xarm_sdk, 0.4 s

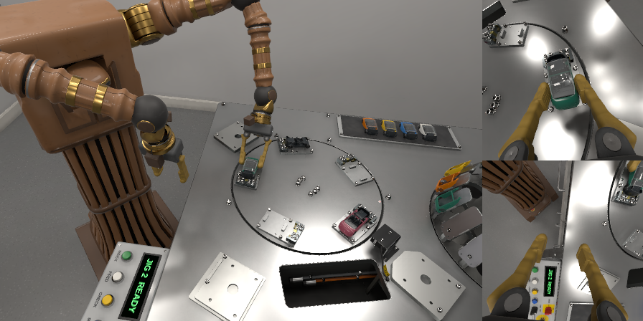R 482 69 150, -12 15 -98, 81 59 -1, 54. L 481 334 34, 44 -56 -70, -79 -61 0, 41. Camera 1003 -131 726, -55 45 -70, 60 80 3
right.set_servo_cartesian([482.0, 68.8, 150.0, -179.7, -10.9, 126.2])
right.set_gripper_position(457)
left.set_servo_cartesian([481.5, 333.5, 34.2, -179.8, -45.3, -52.4])
left.set_gripper_position(352)

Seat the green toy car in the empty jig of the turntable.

right.set_servo_cartesian([482.1, 68.8, 149.9, -179.7, -10.9, 126.2])
left.set_servo_cartesian([482.2, 333.3, 33.1, -179.7, -45.3, -52.4])
left.set_gripper_position(497)
